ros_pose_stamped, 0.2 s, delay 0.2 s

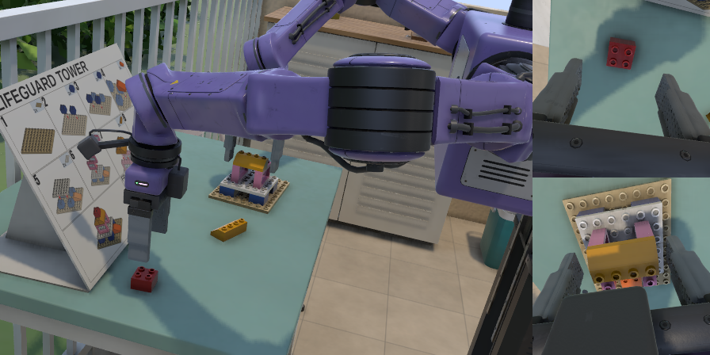R 464 -43 84, 0 0 -100, 100 -4 0, 86. L 512 325 82, 0 0 -100, 13 -99 0, 74. Base. Camera 221 988 515, 18 -90 -40, -96 -26 14
right_pose: {position: {x: 0.4644, y: -0.0428, z: 0.0840}, orientation: {x: 0.720, y: 0.694, z: -0.002, w: 0.000}}
right_gripper: {position: 0.0857}
left_pose: {position: {x: 0.5117, y: 0.3254, z: 0.0825}, orientation: {x: 0.998, y: 0.063, z: 0.000, w: 0.001}}
left_gripper: {position: 0.0737}
base: {forward: 0.0000, left: 0.0000, turn_left: 0.000}

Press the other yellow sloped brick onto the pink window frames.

right_pose: {position: {x: 0.4624, y: -0.0131, z: 0.0992}, orientation: {x: 0.678, y: 0.735, z: -0.002, w: 0.000}}
left_pose: {position: {x: 0.5118, y: 0.3256, z: 0.0824}, orientation: {x: 0.998, y: 0.063, z: 0.000, w: 0.001}}
